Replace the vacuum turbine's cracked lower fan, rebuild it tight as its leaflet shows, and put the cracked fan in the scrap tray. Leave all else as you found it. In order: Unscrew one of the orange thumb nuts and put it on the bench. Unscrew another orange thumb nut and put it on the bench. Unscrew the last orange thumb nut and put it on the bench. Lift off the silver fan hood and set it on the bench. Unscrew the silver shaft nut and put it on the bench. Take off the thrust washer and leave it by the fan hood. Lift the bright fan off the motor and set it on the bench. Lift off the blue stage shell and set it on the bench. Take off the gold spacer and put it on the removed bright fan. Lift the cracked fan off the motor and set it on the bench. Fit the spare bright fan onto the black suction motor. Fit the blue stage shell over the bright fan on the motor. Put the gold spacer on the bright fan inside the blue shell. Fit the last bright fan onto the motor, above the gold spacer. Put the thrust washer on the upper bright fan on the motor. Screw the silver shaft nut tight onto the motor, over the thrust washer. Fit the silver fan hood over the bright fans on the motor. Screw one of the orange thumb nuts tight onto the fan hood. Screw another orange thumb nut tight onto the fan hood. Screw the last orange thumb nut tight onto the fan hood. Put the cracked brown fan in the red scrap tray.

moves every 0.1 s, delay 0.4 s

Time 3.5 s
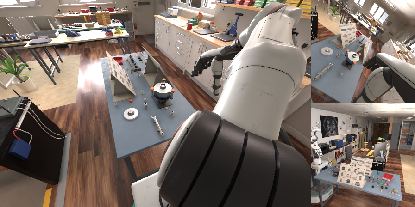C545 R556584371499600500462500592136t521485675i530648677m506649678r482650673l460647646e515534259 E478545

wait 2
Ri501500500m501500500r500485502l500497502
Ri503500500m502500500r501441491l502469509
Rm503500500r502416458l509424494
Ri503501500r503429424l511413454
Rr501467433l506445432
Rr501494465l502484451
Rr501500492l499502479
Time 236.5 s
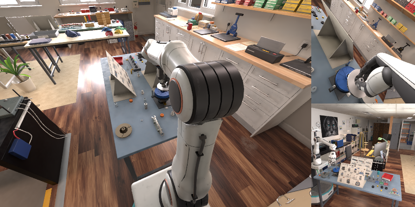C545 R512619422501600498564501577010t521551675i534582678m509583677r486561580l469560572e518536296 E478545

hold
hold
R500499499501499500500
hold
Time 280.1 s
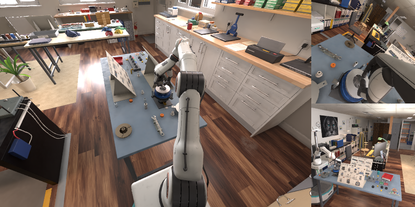C545 R510633429500600499402500480000t524552654i526580656m509561600r486557589l470556580e531563338 E478545

R502499497503544500500
R501499497503538500500
R501498497503534500500
R500499497502532499500
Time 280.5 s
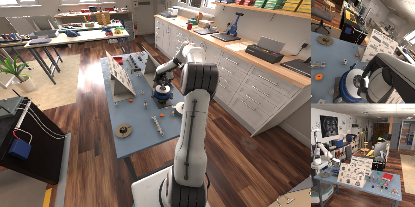C545 R511634430500600498408501539000t524552654i526580656m509562598r486558587l470557579e530547320 E478545

R500499497502528499500
R499499497501523499500i501495499m500500499r499501498l500500498
R499499498501520499500t501504499i501495498m500500498r499501497
R499499498501520499500t501505498i501494497m500500497l500501497
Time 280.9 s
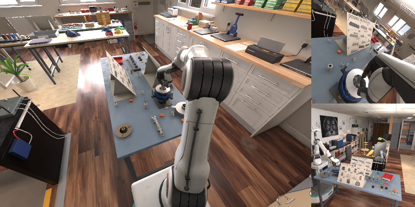C545 R512633429499600499444500583000t525552654i526580656m509562598r486558587l470557579e527539306 E478545

R499499497501520499500t501506498i501494497m500501497r500501497
R499499497501520500500
R498499498500520500500t501507497i501492496m500501497r500501497l500501498
R498500498500520499500
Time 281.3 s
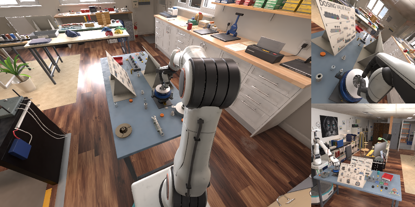C545 R512633429499600500476500597000t525552654i526580657m509562596r486558585l470557577e524537299 E478545

R498500498500520499500t502508497m500500497r500501497l500501497
R498500498500520499500
R498500498500524499500
R497500498500528499500t502508496m500501498r499501499
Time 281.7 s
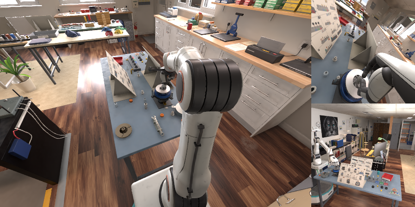C545 R512633428499600500507500600000t524552655i526580657m509563593r486559582l469559575e522536297 E478545

R497500498500531499500
R497500498500535499500
R497500498499540499500
R497500498499543500500
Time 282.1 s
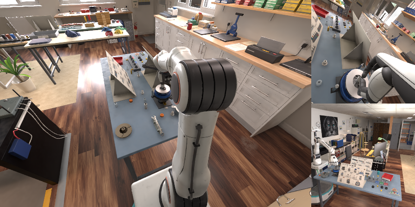C545 R512633428499600500541500591000t524553655i526580657m509563590r486560580l469559573e519537299 E478545

R497500499499544500500
R497500499499544499500
R497500499499542499500
R497500499499539500500
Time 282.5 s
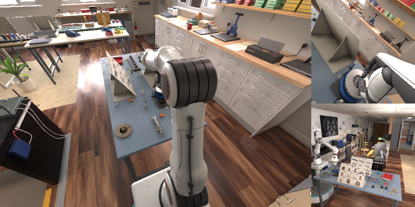C545 R512633427500600501583500556000t524553655i526580657m509564589r485560580l469559573e513542310 E478545

R497501499499536500500
R498501500499530500500
R498501500499525500500
R499501499500522501500
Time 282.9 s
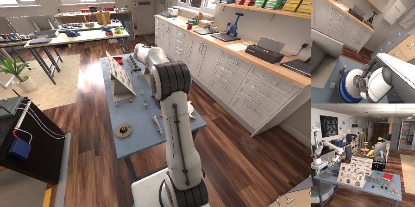C545 R511633427501600501600499494000t524553655i526580657m509564589r485560580l469559573e507554328 E478545

R499500499500521501500
R499501499499518500500
R499501499499510500500
R499501499
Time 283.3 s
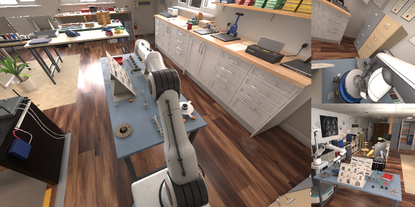C545 R511633427501600500588499452000t525553655i526580657m509564589r485560580l469559573e506567339 E478545

R499501499500500501500
hold
hold
hold
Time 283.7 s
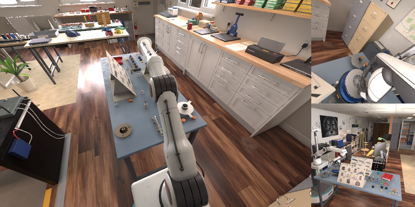C545 R510633427501600500576499435000t525553655i526580657m509564589r485560580l469559573e506574345 E478545

Rt501504498i501495497
Rt500501500i500499500
Rt500499500i500501500
Rt500498500i500502500
Rt500497500i500503500
Rt500496500i499503500
Ri499503500
hold
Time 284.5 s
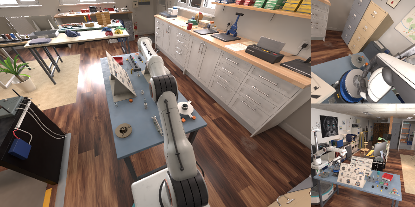C545 R510633427500600500576500435000t525553655i526581657m509564589r485560580l469559573e506574345 E478545

Rm500498507r500499502l501497504
Rm500497510r500497509l500498504
Rm499498512r500499507l501497508
Rm500500504r500499504l501500505
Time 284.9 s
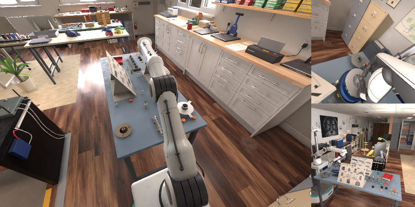C545 R510634427500600500576500435005t525548655i525585657m509564589r485560580l469559573e506574345 E478545

R501498498500497500500m500500503r500500503l501500503
R502498498500489500500m500500503r500500503l501500502
R501499499500482500500m500499504r500500503l500500502
R500499499501479500500m500500503r500500503l500500502
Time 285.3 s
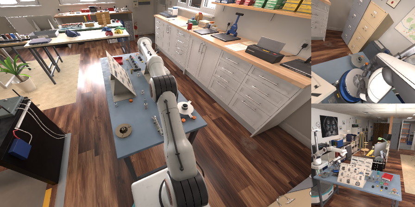C545 R510634427500600500576500435004t525548655i525586657m509561600r485558587l469556580e506574345 E478545

R500499499501478500500m500501503r500500503l500500502
R501498499501475500500
R501498499500469500500r500499502l501499501
R501497499501464500500l501499501
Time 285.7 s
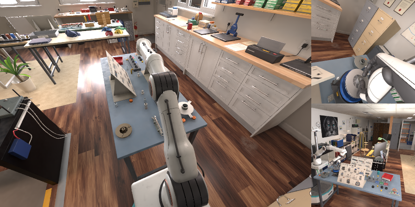C545 R511634427500600499589499454004t525548655i525586657m509561603r486558591l469556582e506566338 E478545

R501497499501460500500
R501497499501457500500
R502498499501457500500
R502498500501456500500
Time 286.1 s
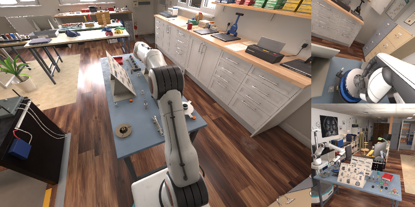C545 R511634427500600499600500498004t525548655i525586657m509562605r486557594l469555584e508553325 E478545

R502497500502457500500
R502497500502461501500
R501498499501465501500
R501498500501468501500
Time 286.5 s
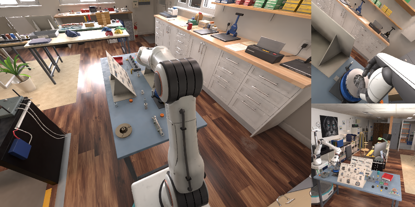C545 R512634427501600498580500560004t525548655i525586657m509562605r486557594l470555584e514541309 E478545

R502498500502473501500
R502498500502477501500
R502498500501479501500
R502498500500480501500
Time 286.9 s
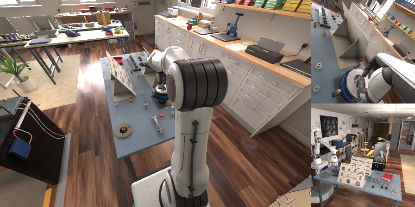C545 R512634428501600499537501593004t525548655i525586657m509562605r486557594l470555584e520537299 E478545

R502498500500480501500
R501499500500480501500
R501499500501480501500
R501499500500479501500
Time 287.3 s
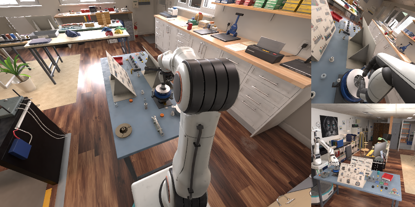C545 R512634428501600500504500600004t525548655i525586657m509562605r486557594l470555584e522536298 E478545

R501499501500479501500
R501500501500479501500
R500499500500476501500
R499499500500472501500
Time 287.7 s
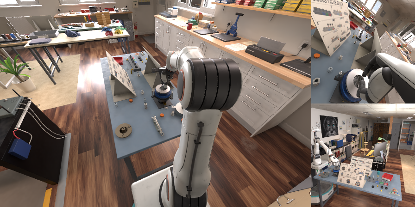C545 R512634428501600500473500596004t525548655i525586657m509562605r486557594l470555584e524537300 E478545

R500499500500470501500
R500500500499467501500
R499500500499461501500
R498500500498458501500
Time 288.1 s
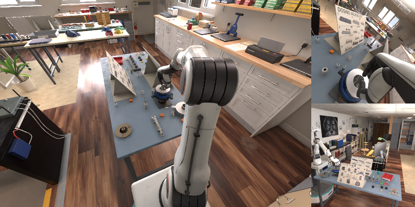C545 R512633429501600501440500580004t525548655i525586657m509562605r486557594l470555584e527540307 E478545

R499500500498458501500
R499500500498459501500
R498500499498462500500
R498500498498465500500
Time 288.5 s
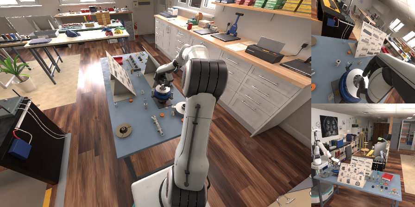C545 R511633429500600501406500535004t525548655i525586657m509562605r486557594l470555584e531548322 E478545

R498500498498466500500
R498501499497476500500
R498501499497490499500
hold
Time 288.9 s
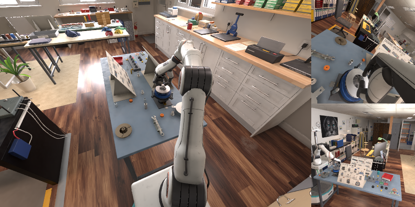C545 R510633429499600502403500478004t525548655i525586657m509562605r486557594l470555584e531563338 E478545

R500499498499500500500
R500499498
hold
hold
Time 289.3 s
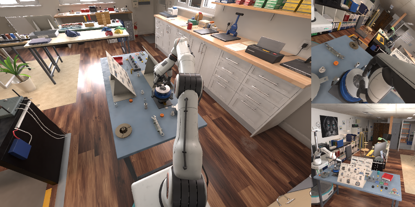C545 R510634429500600500410500457004t525548655i525586657m509562605r486557594l470555584e530572345 E478545

hold
hold
R500499498
hold
R500499498
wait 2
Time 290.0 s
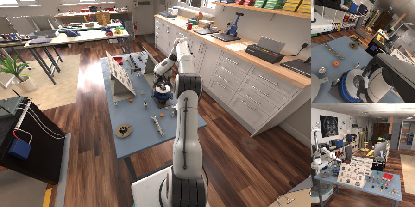C545 R510634429499600500410499457004t525548655i525586657m509562605r486557594l470555584e530572345 E478545

Rt499503500i500496500
Rt500505500i501495500
Ri501495500
Rt500499500i501494500
Ri500495500
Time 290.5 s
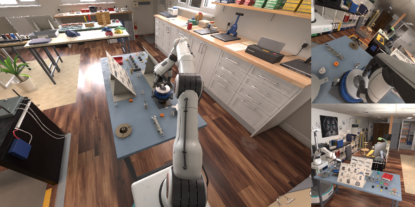C545 R510634429499600500410499457004t525549655i525585657m509562605r486557594l470555584e530572345 E478545

Rt500500499i500499499
Rt500505498i500498498m500500498r500500498l501500499
Rm500500496r500500496l501501497
R500499499500503500500i500497498m500499495r500500496l501501496
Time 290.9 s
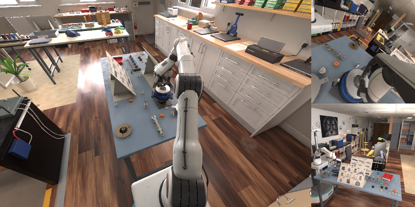C545 R510633429499600499410499457000t524549655i526579658m509562605r486557594l470555584e530572345 E478545

R500499499500515500500t501504499m500500495r500500496
R501499499500527500500r500501497l500501497
R502499499501533500500m500501497r500501497
R502499499502537500500
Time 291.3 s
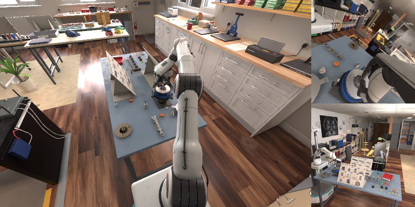C545 R510634429499600499409499459000t524551654i526579656m509562602r486557590l470556582e530572345 E478545

R502499499502540500500
R502499498502541501500
R502499497503542500500
R502499497503542500500
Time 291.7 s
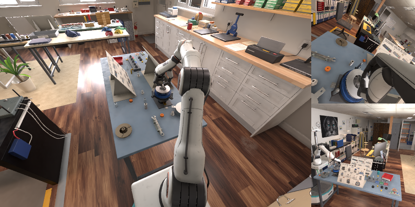C545 R510634429500600498400500504000t524551654i526579656m509562598r486558587l470557579e531557332 E478545

R502499497503537500500
R501499497502532500500
R501499497502529499500
R501499497502527499500t501504499i501495498m500500499r500501498l500500499
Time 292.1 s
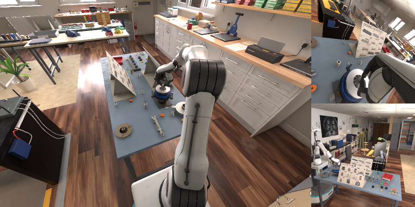C545 R511634429499600498422501563000t524551654i526580656m509562597r486558587l470557579e529544314 E478545

R500499497501523499500
R500499497501521499500i501494497m500500497r500501497l500501498
R500499497501520499500t500504498i501493497m500500497l501501498
R500499497501520499500t501505497i502492496m500500497r500501497l501501498
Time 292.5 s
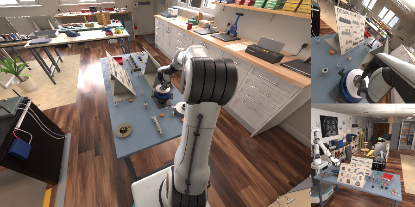C545 R512634429499600499458500591000t525552654i526580657m509562597r486558587l469557578e526538303 E478545

R500499497501520499500m500501497l501501498
R499499497500520499500t501506497i502491495m500501497r499501497l500501498
R499499497500520499500m500501497r499501497l500501498
R499499497500520499500r499501498l500500498
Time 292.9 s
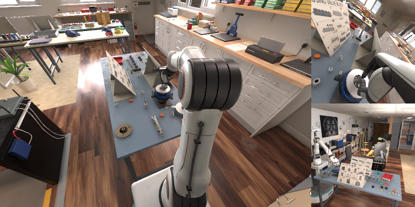C545 R512634428499600500489500599000t524552654i526580657m510563594r486559584l469558576e524536298 E478545

R499499497500521499500m500500498r500501498
R498499497500524499500r500501499l500500499
R498499497500530499500
R498499497500533499500
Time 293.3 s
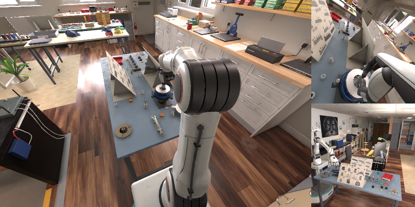C545 R512634428499600500520500598000t525553654i526581657m510564590r485560580l469559573e521536297 E478545

R498499497500537499500i501490495
R498499497500541499500
R497499497500544499500
R497499497499545500500
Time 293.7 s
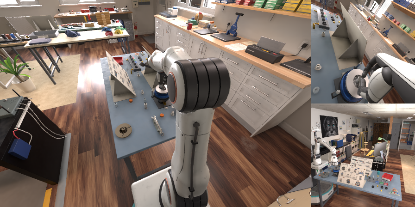C545 R512634427499600500559500581000t525553654i526581657m510564589r486561580l468559572e518538301 E478545

R497500498499545500500
R497501498499541499500
R497501498499540500500
R497501499499536500500
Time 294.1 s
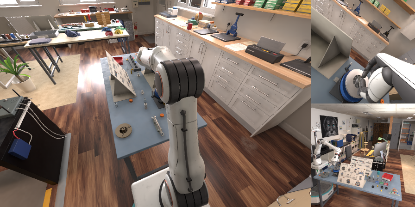C545 R512633427500600501596500528000t525553654i526580657m510564589r486561580l468559572e511545315 E478545

R498501499498528500500
R498501499499524501500
R498501499499522501500
R498501498499521501500
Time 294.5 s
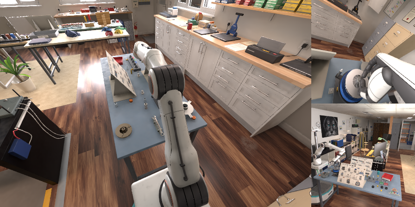C545 R511633426501600501595499469000t525553654i526580657m510564589r486561580l468559572e506559332 E478545

R498501499500513501500
R499501499500505500500
hold
hold
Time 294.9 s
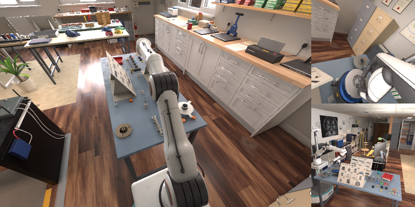C545 R510633426501600500579499439000t525552654i526579657m510564589r486561580l468559572e506571343 E478545

Rt500505498i502493496
Rt500502499i501497498
Rt500499500i500501500
hold
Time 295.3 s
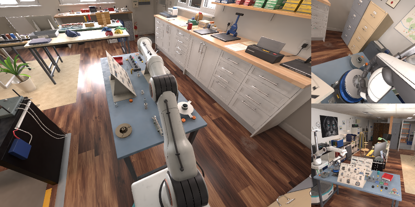C545 R510633427501600500576499435000t525552654i526579657m510564589r486561580l468559572e506573344 E478545

Rt500497500i499502500
Rt500497500i499503500
Rt500497500i499504500
Rt500499500m500500501r500500501l500500501
Ri500502500m500499507r500497504l500500504
Rm499499508r500497509l501497507
Rm499500508r500499506l502495506
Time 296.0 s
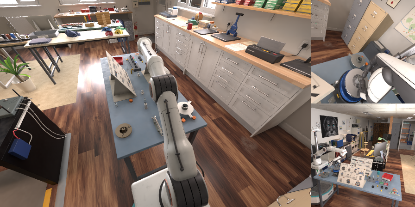C545 R510634427501600500576499435002t525549654i526582657m510564589r486561580l468559572e506573344 E478545

Rm500500504r500499504l502498506
R501499499500499500500m500500503r500500503l501499505
R501499498500492500500m500500503l500501504
R501499498500483500500m500500503r500500503l500500503
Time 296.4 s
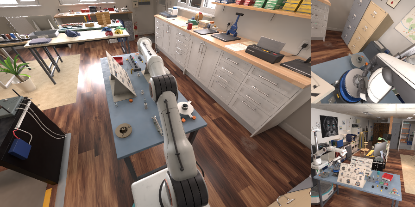C545 R510634427501600500576499435004t525549654i525585657m509562596r486558586l469557578e506573344 E478545

R501498499500479500500m500500503r500500503
R500498499500478500500m500500503r500500503
R500498499501476500500m500500503r500500502l501500500
R501498499501470500500m500500503
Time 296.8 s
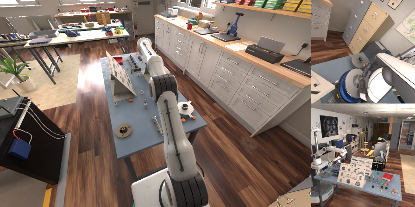C545 R510634426501600499581499442004t525549654i525585657m509562600r486558590l469556584e506569341 E478545

R501498499501464500500
R501498499501461500500
R501497499501458500500
R502497499501456500500
